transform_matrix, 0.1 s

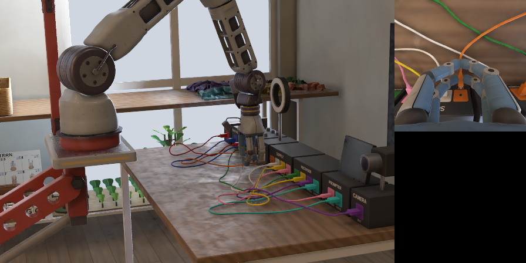R 771 117 38, 1 0 -100, 1 100 1, 0, tips 18 -5 144, 18 5 144, -18 11 145, -18 -10 145. Base. Camera 70 -1669 527, 28 94 -20, 96 -29 -3
matrix: -1.000 0.011 0.011 0.771 0.011 1.000 0.005 0.117 -0.011 0.005 -1.000 0.038; gripper: 0.000; thumb: 0.018 -0.005 0.144; index: 0.018 0.005 0.144; middle: -0.018 0.011 0.145; ring: -0.018 -0.010 0.145
base: 0.000 0.000 0.000

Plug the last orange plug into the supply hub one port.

matrix: -1.000 0.011 0.012 0.777 0.012 1.000 0.004 0.118 -0.012 0.004 -1.000 0.038; thumb: 0.018 0.025 0.122; index: 0.018 -0.037 0.106; middle: -0.018 -0.037 0.106; ring: -0.018 0.037 0.105
